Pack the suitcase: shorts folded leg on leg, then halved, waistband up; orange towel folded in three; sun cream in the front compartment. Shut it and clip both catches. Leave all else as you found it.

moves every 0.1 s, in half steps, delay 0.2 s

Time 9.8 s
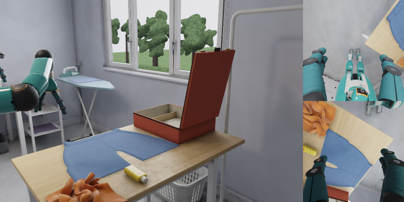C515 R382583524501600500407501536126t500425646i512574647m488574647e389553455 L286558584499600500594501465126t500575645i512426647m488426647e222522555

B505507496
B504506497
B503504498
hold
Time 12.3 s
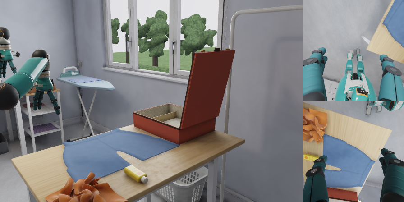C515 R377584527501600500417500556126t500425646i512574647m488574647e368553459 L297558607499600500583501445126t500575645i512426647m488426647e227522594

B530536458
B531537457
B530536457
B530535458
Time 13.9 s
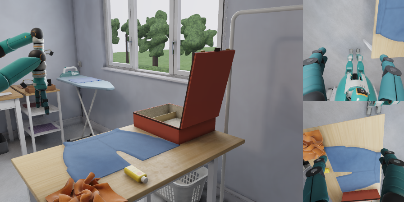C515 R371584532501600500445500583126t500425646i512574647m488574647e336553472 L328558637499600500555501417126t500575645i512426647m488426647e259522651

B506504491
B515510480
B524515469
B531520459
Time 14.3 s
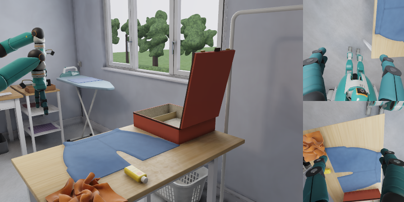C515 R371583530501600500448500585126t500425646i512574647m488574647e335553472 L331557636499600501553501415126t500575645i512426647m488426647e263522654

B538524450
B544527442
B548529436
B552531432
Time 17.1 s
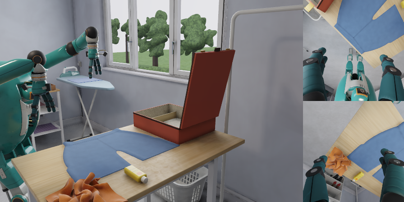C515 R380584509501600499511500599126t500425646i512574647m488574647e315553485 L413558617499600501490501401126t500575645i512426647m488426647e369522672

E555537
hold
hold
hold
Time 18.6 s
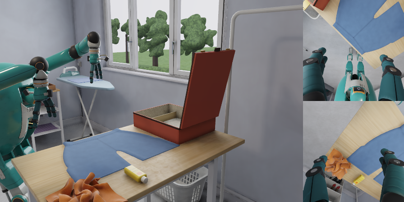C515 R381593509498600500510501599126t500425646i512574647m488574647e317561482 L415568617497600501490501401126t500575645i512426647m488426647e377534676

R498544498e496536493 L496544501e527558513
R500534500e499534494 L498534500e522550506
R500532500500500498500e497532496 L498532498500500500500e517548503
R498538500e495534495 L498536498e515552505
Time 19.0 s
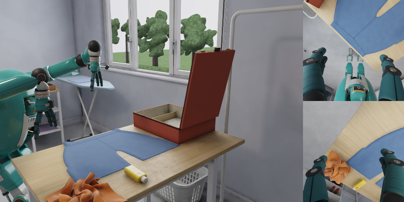C515 R380604509498600500510501599126t500425646i512574647m488574647e316569481 L414579617497600501490501401126t500575645i512426647m488426647e383547679

R498536500e495534497 L498536500e515550503
R500536500e495530497 L498534500500500498500e513548502
R500536500500500498500e496530499 L498534500e513548502
R498538500e494532499 L498536500e510548500
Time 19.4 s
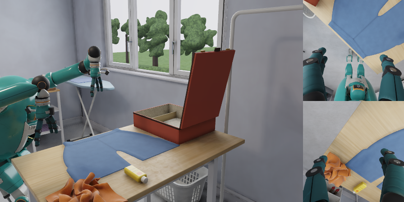C515 R380613509499600499510501599126t500425646i512574647m488574647e316576480 L414587617498600501490501401126t500575645i512426647m488426647e386558679

R500536498e494530499 L498536500e510544500
R500530498e496528501 L498530500e508540498
R500518500502500498500e498526500 L498518500500500498500e504528497
Re498512500
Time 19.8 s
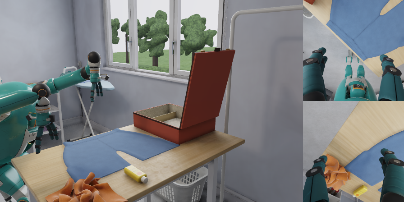C515 R380620509500600499510501599126t500425646i512574647m488574647e315582480 L414594617499600501490501401126t500575645i512426647m488426647e388567680

hold
L500500500
hold
hold
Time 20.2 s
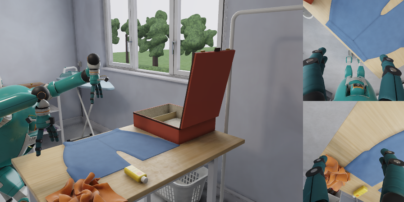C515 R380620509501600500510500599126t500425646i512574647m488574647e314584480 L413595617500600501490501401126t500575645i512426647m488426647e388569680

R504506499500504500500t500503500i500497500m500497500 L495508493500506500500t500497500i500503500m500503500
R510510498500508500500t500512500i500489500m500489500 L489516486500510500500t500488500i500512500m500512500e500500498
R517514495500510500500i500488500m500488500 L484526481500516500500t500488500i500512500m500512500e498494500
R523516493500514500500t500510499i500489499m500489499 L479532476500520500500t500490500i500511500m500511500e498494500
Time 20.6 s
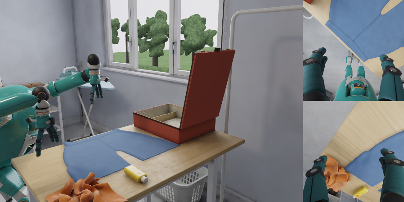C515 R381622509501600500513500599122t500430646i512569647m488569647e315585480 L412597616500600501486501401122t500570646i512431647m488431647e389569679

R526516495500516500500t500507499i500490499m500490499 L477534474500520500500t500493500i500511500m500511500e498494498
R523518493498516500500t500506500i500489500m500489500e521512502 L475534474500522500500t500494500i500511500m500511500e497494496
R523516493498514500500t500506500i500488500m500488500e517506503 L477534474500522500500t500495500i500511500m500511500e497492494
R523516493500514500500t500506500i500487500m500487500 L476534472498522500500t500494500i500511500m500511500e500500492
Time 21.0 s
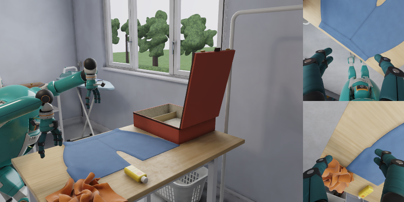C515 R386625507500600499524500597095t500442645i512554646m488554646e320589480 L407604610500600501471501404095t500558646i512446647m488446647e388567679

R525518493500516500500t500508500i500488500m500488500 L476534472498522500500t500493500i500511500m500511500
R525518493500516500500t500508500i500488500m500488500 L477534474500522500500t500492500i500511500m500511500
R523516493500514500500t500509500i500488500m500488500e517508505 L477534474500522500500t500491500i500512500m500512500
R523516493500514500500t500509500i500495500m500495500e511500504 L474534472500522500500t500491500i500510500m500510500
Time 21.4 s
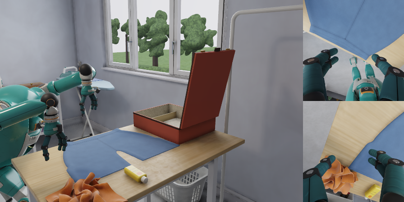C515 R391628506500600499534500594075t500449646i512541647m488541647e325593481 L402610605500600501457501410077t500552646i512457647m488457647e389569676

R523516493500514498500t500509500i500495500m500495500e517506505 L475534474500522500500t500491500i500505500m500505500
R523518493500516500500t500510500i500497500m500497500e517512505 L477534474500520500500t500491500i500504500m500504500
R525518493500516500500t500502500 L477534474500520500500t500489500
R525516493500514498500t500511498i500490498m500490498 L476534472500522500500t500494499i500507499m500507499
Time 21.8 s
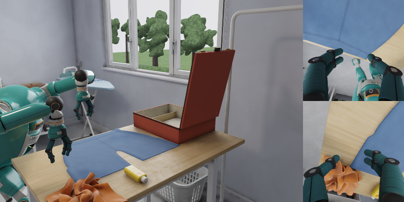C515 R396633504500600500546500589054t500461646i512532647m488532647e328594482 L396619599500600501441501419055t500540646i512468647m488468647e390572672

R524518495500514500500t500505500i500499500m500499500 L477536474500522502500i500501499m500501499
R523516493500516500500t500505500 L477534474500522500500t500498500i500499500m500499500
R523518493498516500500 L477534474498522500500t500498500
R523518493498514500500 L477534474498522500500
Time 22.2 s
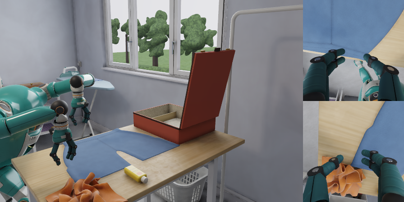C515 R402636503500600500556500583043t500468645i512529646m488529646e333597483 L391626593500600501428501431045t500533645i512471646m488471646e391576667

R525516493500514500500 L477534474500522500500
R525516493500516498500 L474534472500522500500
R523516493500514498500 L476534472500520500500
R524516495500514500500 L477534474500522500500
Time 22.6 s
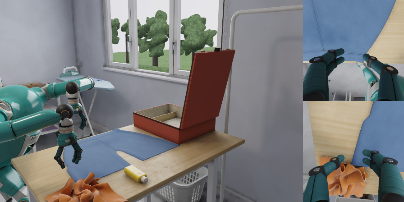C515 R407639501499600500564500577044t500469645i512530647m488530647e337600485 L386633588500600501418500442045t500532645i512470647m488470647e391580661

R523516493500516500500 L477534474500522500500
R523516493500516500500 L477534474500520500500
R521516494500512500500 L477530478498518500500
R517514495498510500500 L482524481498518500500
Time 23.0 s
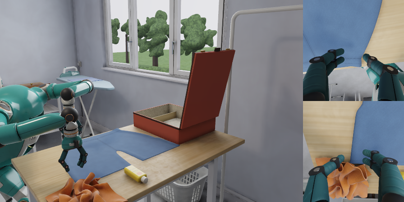C515 R412643500500600500574500568044t500469645i512530647m488530647e341602488 L380641581500600501409500458045t500532645i512470647m488470647e390585655

R514510497498510498500 L487520484500514500500
R510506498500506498500 L489514488500508500500
L495506495
R502500500
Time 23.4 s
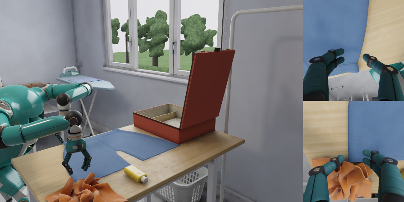C515 R416646499500600500578500563044t500469645i512530647m488530647e344604489 L377646577500600500405500467045t500532645i512470647m488470647e390587651

R500500500500500500500
R500500500
R500502500 L500502500
R502508502 L500508500
R502516502 L502516500
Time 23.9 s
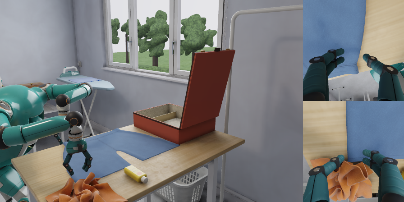C515 R416646499500600500578500563044t500469645i512530647m488530647e344604489 L377646577500600500405500468045t500532645i512470647m488470647e390587651

R502524502 L502526500500502500500
R504532501 L502532502
R504532501 L502532502
R504528501 L504526501
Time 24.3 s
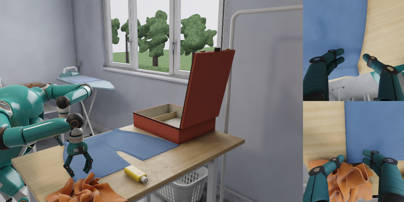C515 R417651499500600500578500563044t500469645i512530647m488530647e344606490 L377651577500600500405500468045t500532645i512470647m488470647e390590651

R502520502 L502520500
R502514502 L502514500
R500508500 L500508500
hold
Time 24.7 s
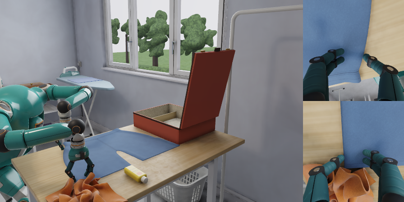C515 R417655499500600500578500563044t500469645i512530647m488530647e344608490 L377655577500600500405500468045t500532645i512470647m488470647e390593651

R500502500500502500500 L500500500
hold
Ri500501500m500501500
hold
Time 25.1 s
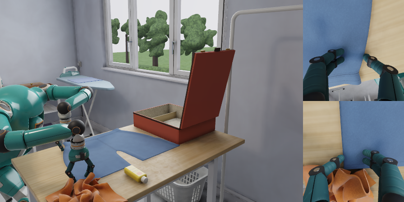C515 R417656499500600500578500562044t500469645i512530646m488530646e344608490 L377656578500600500405500468045t500532645i512470647m488470647e390593651

R500504498 L502502500
R500506498 L502506500
Ri500502501m500502501 L500508500
R500506500 L500508500
L500508500
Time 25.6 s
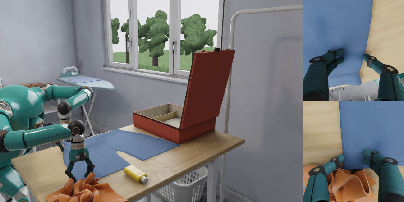C515 R417656499501600500578500562044t500469645i512530646m488530646e344608490 L378657578500600500405500468045t500532645i512470647m488470647e390594651

hold
Ri500502501
R500508500
hold
Ri500503501
Rm500503501
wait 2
R500508498500500502500 L500508500502500500500i500499500
R500508498504500497500i500503501 L498508500501500496500
R500508498505500495500i500503501 L498508500503500493500
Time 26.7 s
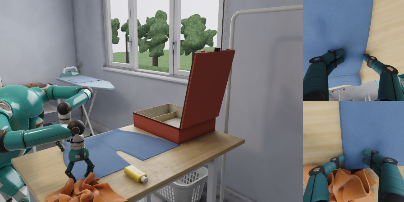C515 R417656499501600500578499562044t500469645i512530647m488530647e344608490 L378657578501600500405501468045t500532645i512470646m488470646e390594651

R500508498503500495500 L500508500503500493500m500499500
R500510500503500495500 L500510500503500493500
R500510500505500495500 L500510500503500493500
R500510500506500497500t500499501 L500510500503500495500t500501501m500501500
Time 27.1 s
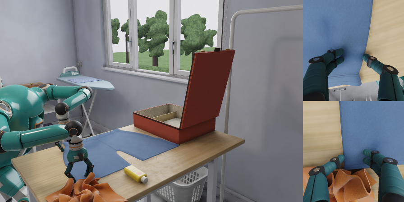C515 R417656499505600503578494562045t500469645i512532647m488532647e341608488 L377657577506600501405506468045t500531645i512469646m488469647e390592650

Ri500500499m500499499 L500510500503500495500m500501500
R502508502i500498499m500498499
Rt500498501 L502508502t500502501
Rt500498501
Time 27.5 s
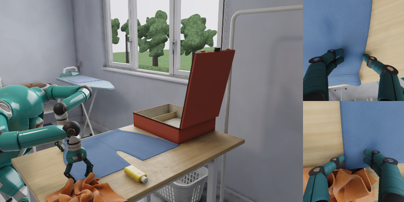C515 R417656499507600505578492562045t500469645i512532647m488532647e340608488 L377657577508600502406508468044t500530645i512469646m488469647e389592649

Lt500503501
hold
R500508500t500498501
hold
Rt500497501 L502508500500500500500t500503502
R502510502498498502500 L502510502501500504500
R502510502497498505500 L502510502499500506500
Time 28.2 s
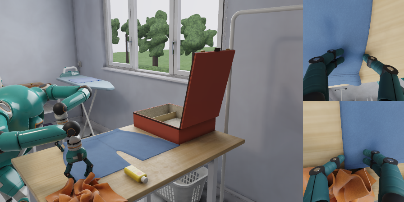C515 R417656499507600505578492562044t500469645i512531647m488531646e340608487 L377657577508600502406508468044t500531645i512469646m488470647e389592649

R502508502497500507500 L502510502499500506500t500503501
R502508500497502505500 L502508500499500504500
Rt500497501 L500506500
L500506500
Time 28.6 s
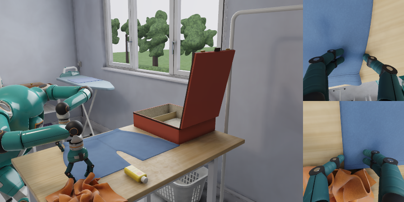C515 R417656499503600502578497562045t500468646i512530646m488530646e343608489 L377657578503600501405503468045t500532646i512469646m488470647e390593650

Lt500503500
R500508500 L500508500
hold
Rm500500501
Li500501500
hold
Rt500505500i500495500m500495500 Lt500496500i500505500m500505500
Rm500494500 Lt500495500
Rt500506499 Li500505500m500505500
R500508500t500506499i500495500m500494499 Lt500495500i500505500m500505500
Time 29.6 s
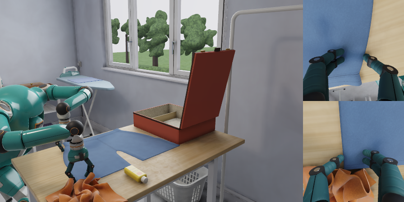C515 R417656499503600502578497562042t500469646i512528646m488528647e343608489 L377657577503600501405503468043t500531646i512471646m488472647e390593651

Rt500506500m500494500 Lt500494500i500505500m500505500
Rt500505500i500495500 Li500505500m500505500
Rt500505500i500495500m500495500 Lt500494500i500505500m500505500
Rt500505500i500495500m500494500 Lt500494500i500505500m500506500
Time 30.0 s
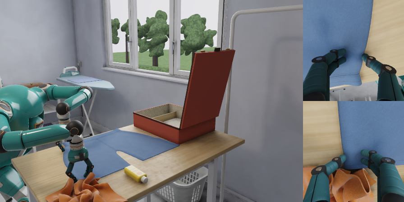C515 R417656500503600502578496562032t500475646i512524646m488524647e343608489 L377657577503600501405503468034t500527646i512476647m488475647e390593651

Rt500505500i500495500m500494500 Lt500494500i500505500m500506500
Rt500505500i500495500m500494500 Lt500494500i500506500m500506500
Rt500505500i500495500m500494500 Lt500494500i500506500m500507500
Rt500505500i500495500m500494500 Lt500494499i500506499m500507499
